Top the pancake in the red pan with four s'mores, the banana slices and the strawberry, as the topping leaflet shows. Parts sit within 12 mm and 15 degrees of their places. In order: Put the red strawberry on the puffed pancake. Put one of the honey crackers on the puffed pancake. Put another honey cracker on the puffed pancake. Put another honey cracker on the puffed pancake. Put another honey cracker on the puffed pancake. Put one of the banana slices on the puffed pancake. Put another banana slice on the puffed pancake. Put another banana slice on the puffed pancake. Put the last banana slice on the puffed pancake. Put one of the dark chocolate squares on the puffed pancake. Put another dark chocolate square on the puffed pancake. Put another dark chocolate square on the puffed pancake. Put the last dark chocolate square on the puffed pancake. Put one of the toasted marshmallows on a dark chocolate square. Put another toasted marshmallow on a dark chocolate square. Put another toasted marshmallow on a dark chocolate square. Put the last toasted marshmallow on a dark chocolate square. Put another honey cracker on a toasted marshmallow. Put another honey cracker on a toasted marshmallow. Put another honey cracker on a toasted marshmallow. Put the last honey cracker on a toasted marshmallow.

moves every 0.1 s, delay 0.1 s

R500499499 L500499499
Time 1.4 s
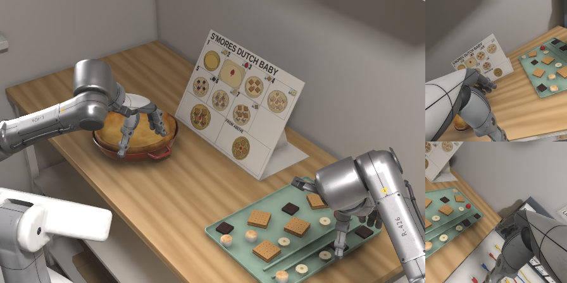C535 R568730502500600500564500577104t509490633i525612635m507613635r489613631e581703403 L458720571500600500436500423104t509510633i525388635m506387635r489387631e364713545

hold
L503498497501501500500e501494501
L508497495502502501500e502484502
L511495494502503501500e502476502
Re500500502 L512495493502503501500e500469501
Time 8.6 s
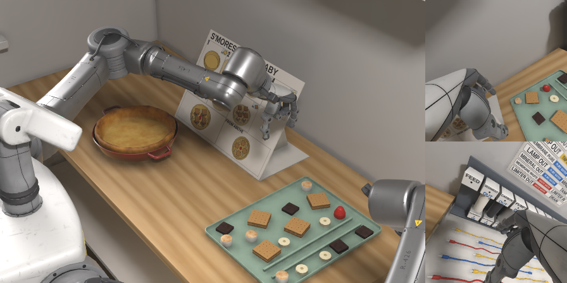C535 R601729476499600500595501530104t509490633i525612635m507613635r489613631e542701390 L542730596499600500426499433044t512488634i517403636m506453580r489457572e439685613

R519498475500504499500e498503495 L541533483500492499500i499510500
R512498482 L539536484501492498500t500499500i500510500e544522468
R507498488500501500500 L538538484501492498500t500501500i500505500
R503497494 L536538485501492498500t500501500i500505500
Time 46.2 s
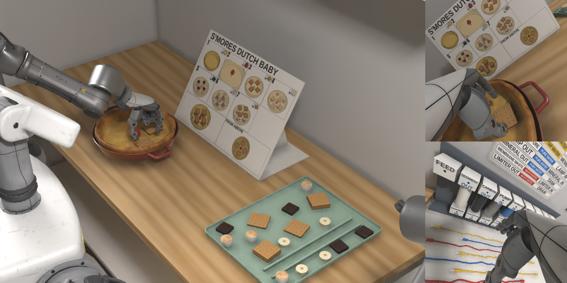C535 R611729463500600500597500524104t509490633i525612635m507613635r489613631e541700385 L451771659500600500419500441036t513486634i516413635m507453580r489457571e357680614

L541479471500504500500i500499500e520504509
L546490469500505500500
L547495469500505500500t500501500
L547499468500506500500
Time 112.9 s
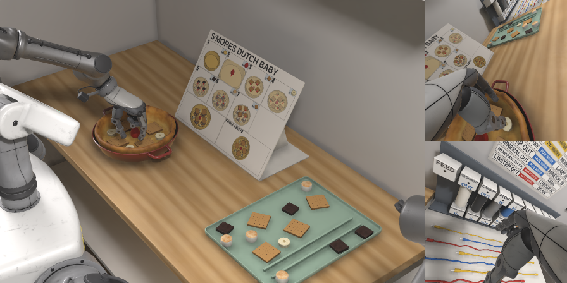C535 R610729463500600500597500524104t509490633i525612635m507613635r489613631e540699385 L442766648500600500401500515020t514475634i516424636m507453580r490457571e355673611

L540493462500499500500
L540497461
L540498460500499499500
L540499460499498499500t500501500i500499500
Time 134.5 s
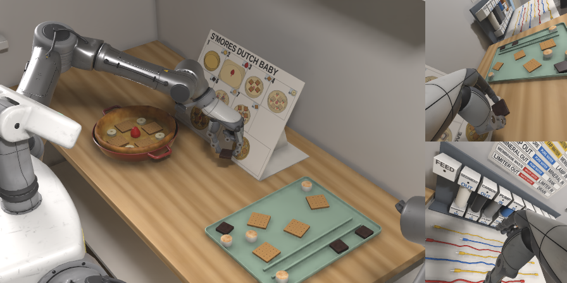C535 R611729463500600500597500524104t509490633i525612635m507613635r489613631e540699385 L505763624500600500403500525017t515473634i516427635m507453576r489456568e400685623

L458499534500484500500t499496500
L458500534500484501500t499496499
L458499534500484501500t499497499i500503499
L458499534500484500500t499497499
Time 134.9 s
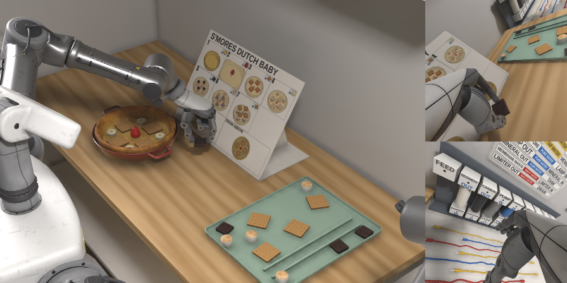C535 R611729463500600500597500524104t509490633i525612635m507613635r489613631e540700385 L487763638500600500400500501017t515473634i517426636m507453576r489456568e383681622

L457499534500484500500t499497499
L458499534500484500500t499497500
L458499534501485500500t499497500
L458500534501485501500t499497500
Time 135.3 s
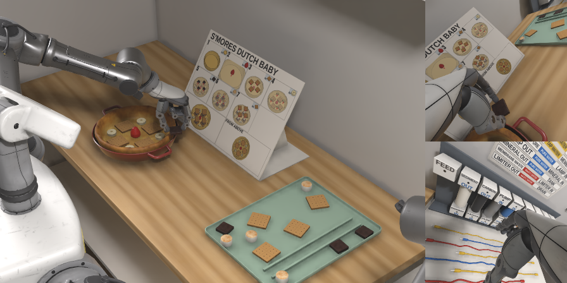C535 R611729463500600500597500524104t509490633i525612635m507613635r489613631e540700385 L469763653501600500403500477017t515473634i517426635m507453576r489456568e370679618

L458499534500484501500t499497499
L458499534500484500500t499497499
L458500533501484500500t499497499
L458503533501485500500t499497499
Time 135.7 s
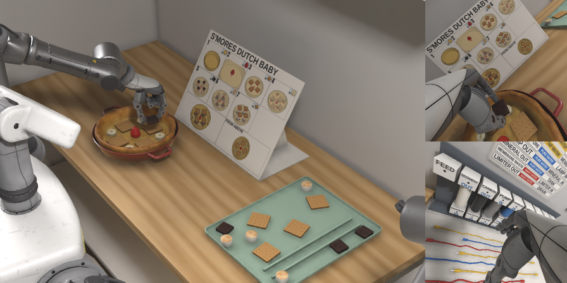C535 R611729463500600500597500524104t509490633i525612635m507613635r489613631e540700385 L451763668500600500410500455017t515473634i517426635m507453576r489456568e360677614

L460506532500488500500t499497500
L462510530500491501500t499497500
L470516524t499496500
L479521517501498500500t499496499
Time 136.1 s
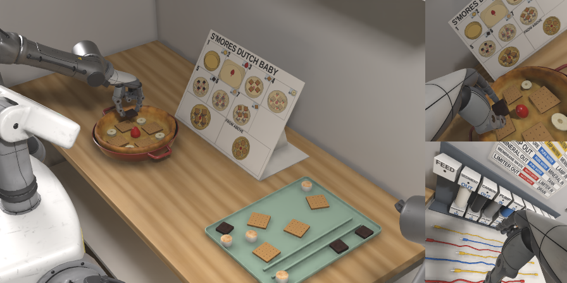C535 R611729463500600500597500524104t509490633i525612635m507613635r489613631e541700385 L434767681500600499419500442017t515473635i517426635m507453576r489456568e356676612

L488523509t499497499
L495522502t499497499
L499516499t499497499e511505506
L500510499t499497500i500502500
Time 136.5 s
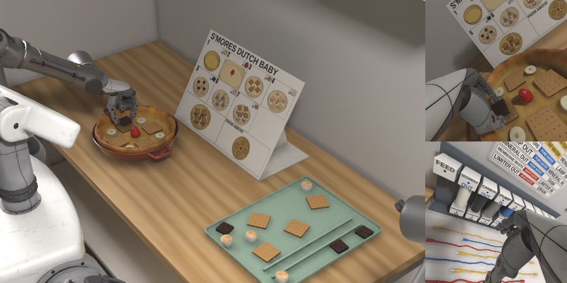C535 R611729464500600500597500524104t509490633i525612635m507613635r489613631e541700386 L430777684500600500419500441017t515473634i517426635m507453576r489456568e359679614

L501503499t500499500i500501500
Lt500501500i500499500
hold
Lt500501500
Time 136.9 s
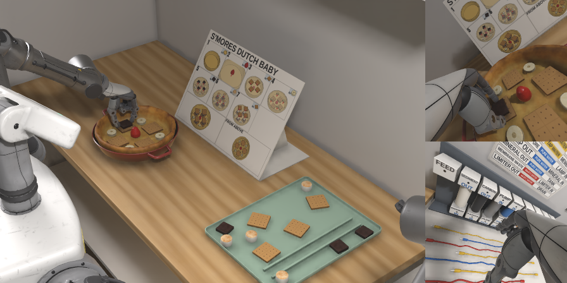C535 R611729463500600500597500524104t509490633i525612635m507613635r489613631e541700386 L430779685500600500419500441019t515474634i517425635m507453576r489456568e361680615

Lt500502500i500499500
Lt499503500i500497500
Lt499503500i500497500
Lt500503500m500500502r500500502
Lt500501500m500500503
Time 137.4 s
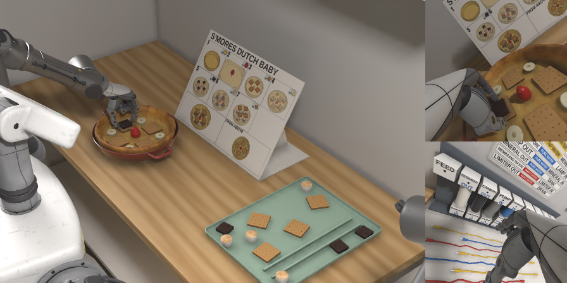C535 R611729463500600500597500524104t509490633i525612635m507613635r489613631e541700386 L430779685500600500419500441023t514477634i517422635m507453576r489456568e361680615

Lm500500503r500501503
hold
Lm500500501
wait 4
L500498498
hold
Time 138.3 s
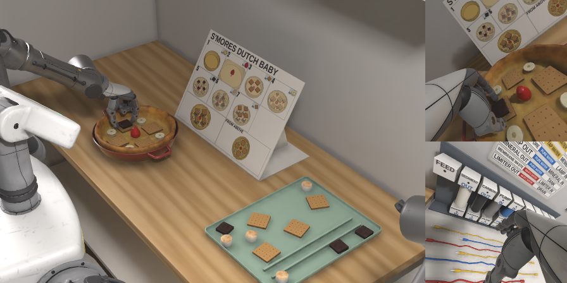C535 R611729463500600500597500524104t509490633i525612635m507613635r489613631e541700386 L430779685500600500419500441024t514478634i517421635m507453580r489457571e361680615

L500498498
hold
hold
L500489499
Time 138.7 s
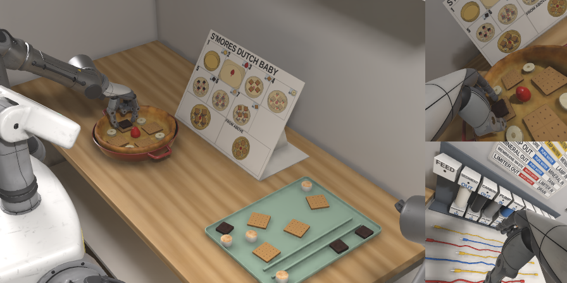C535 R611729463500600500597500524104t509490633i525612635m507613635r489613631e541700386 L431778684500600500419500441024t514478634i517421635m507453580r489457571e360680615

L502477497
L510468488
L520464479
L531472469
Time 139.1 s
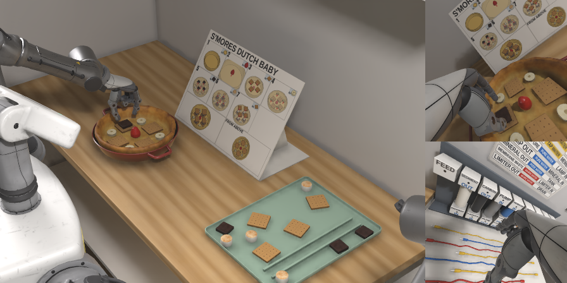C535 R611729464500600500597500524104t509490633i525612635m507613635r489613631e541700386 L434769681500600500419500441024t514478634i517421635m507453580r489457571e357677613

L538483464500501500500i500499500
L540493461
L541498460
L541500460
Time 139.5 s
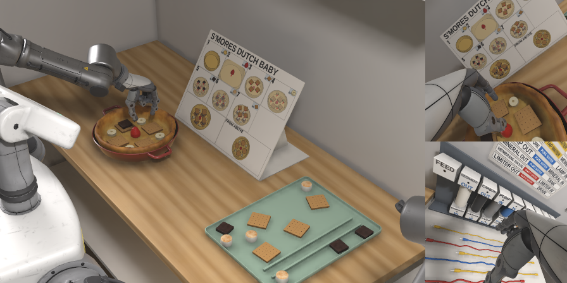C535 R611729463500600500597500524104t509490633i525612635m507613635r489613631e541700386 L450762667499600501419500441025t514478634i517420635m507453580r489457571e357676612

L540499461499501500500t500501500
L540499460
L540499460
L540499461500501499500e531507511
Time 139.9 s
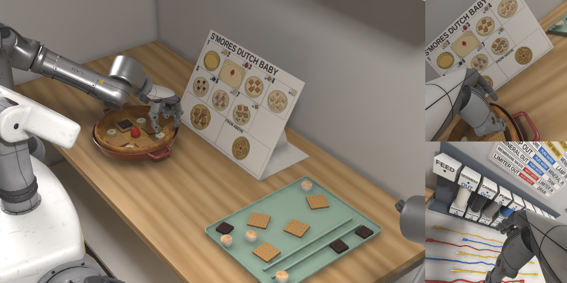C535 R611729463500600500597500524104t509490633i525612635m507613635r489613631e541700386 L468763650499600500419499442025t514478634i517420635m507453580r489457571e364679616

L540499461
L541499461
L540500461500501500500
L540499460
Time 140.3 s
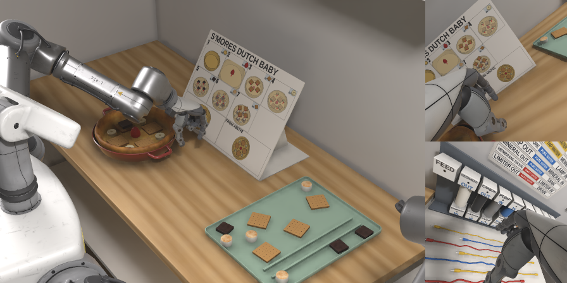C535 R611729463500600500597500524104t509490633i525612635m507613635r489613631e541699385 L486763634500600500418500442025t514478634i517420635m507453580r489457571e377682621

L540499461500501500500i500499500e546508505
L540499461
L540498461
L540499461500501499500
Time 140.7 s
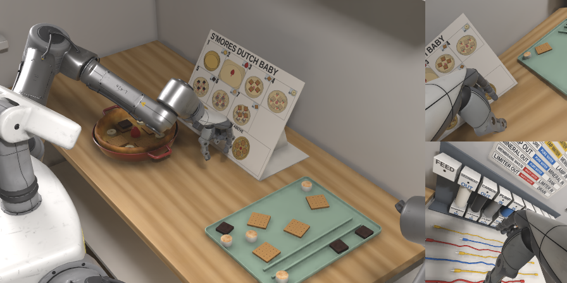C535 R611729463500600500597500524104t509490633i525612635m507613635r489613631e540700385 L503763618499600500418500443026t514478634i517420635m507453580r489457571e395686623

L540499461
L540499461500501500500e552508492
L540499461e552506489
L540499461e551507486
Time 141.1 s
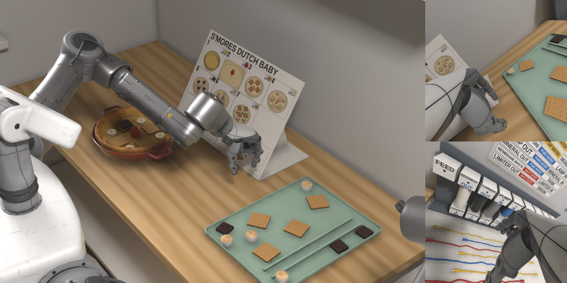C535 R611729463500600500597500524104t509490633i525612635m507613635r489613631e540700385 L521762602499600500417499444026t514478634i517419635m507453580r489457571e416690622

L540499461500501499500e551507482
L539499461
L539499462
L539499462
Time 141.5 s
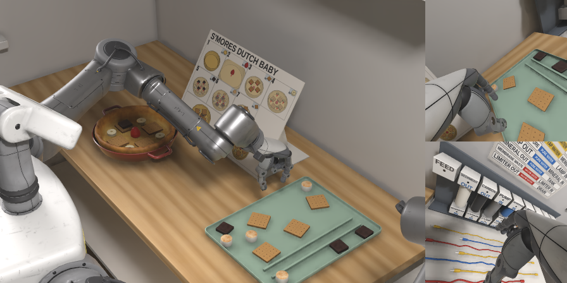C535 R611729463500600500597500524104t509490633i525612635m507613635r489613631e540700385 L539763585499600500416499445026t514478634i517419635m507453580r489457571e437693615

L540499461500501499500e546504470
L540500461
L539501462
L538505463501501499500
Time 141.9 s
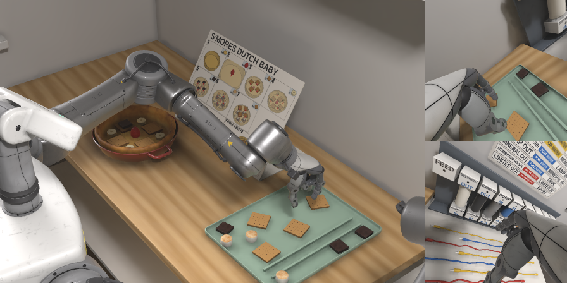C535 R611729463500600500597500524104t509490633i525612635m507613635r489613631e540700385 L559763567499600500416499446026t514478634i517419635m507453580r489457571e461696599

L537510464e538513460
Re502499503 L532517469e532516462
L524522476500500499500e524521468
L513523487e514519479
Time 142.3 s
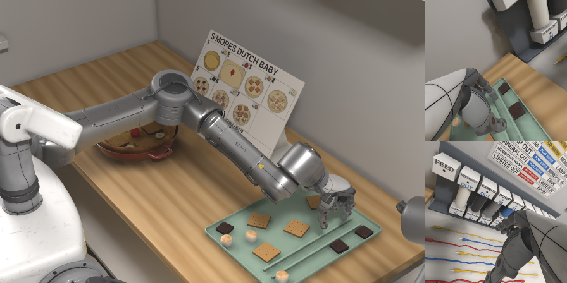C535 R611729463500600500597500524104t509490633i525612635m507613635r489613631e540699385 L573769554499600500416499446026t514478634i517419635m507453580r489457571e473699587

L504518497
L499509501
hold
hold
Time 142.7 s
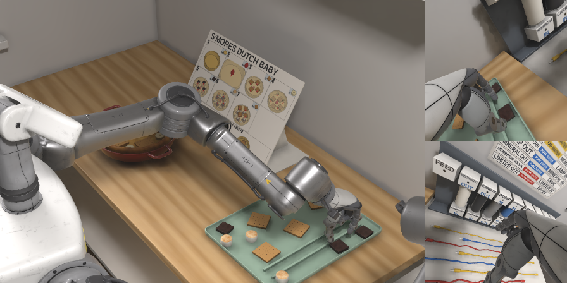C535 R611729463500600500597500524104t509490633i525612635m507613635r489613631e540699385 L575775552499600500416499446026t514478634i517419635m507453580r489457571e476705582

hold
hold
L498500501
L498500502
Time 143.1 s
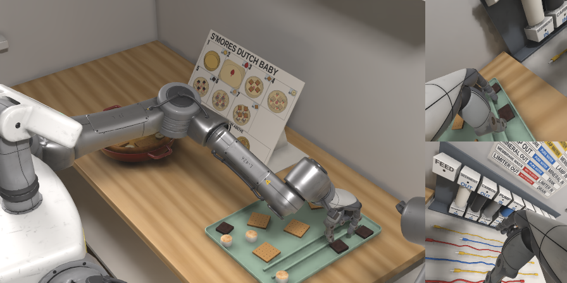C535 R611729463500600500597500524104t509490633i525612635m507613635r489613631e540699385 L575775552500600500416500446026t514478634i517419635m507453580r489457571e476705582

L498499503
L498499502
hold
hold
L498505500
